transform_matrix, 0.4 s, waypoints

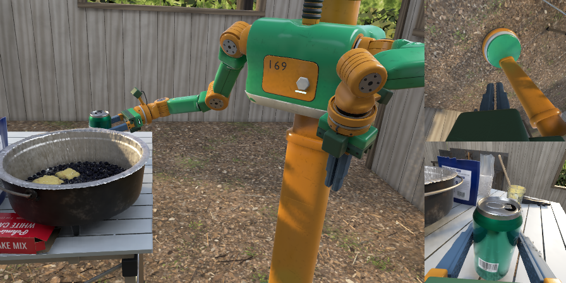R 246 -560 86, 88 -40 -24, -41 -91 1, 64. L 300 189 201, -35 -13 -93, -14 -97 19, 3. Camera 925 361 508, -76 -54 -37, -60 80 5
right matrix: 0.225 -0.408 0.885 0.246 -0.086 -0.913 -0.399 -0.560 0.971 0.014 -0.241 0.086; gripper: 0.064
left matrix: 0.927 -0.139 -0.349 0.300 -0.195 -0.972 -0.130 0.189 -0.321 0.189 -0.928 0.201; gripper: 0.003

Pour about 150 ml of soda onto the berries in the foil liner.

right matrix: 0.234 -0.408 0.882 0.246 -0.083 -0.913 -0.401 -0.560 0.969 0.021 -0.247 0.066; gripper: 0.055
left matrix: 0.927 -0.139 -0.349 0.300 -0.195 -0.972 -0.131 0.189 -0.321 0.189 -0.928 0.201; gripper: 0.007
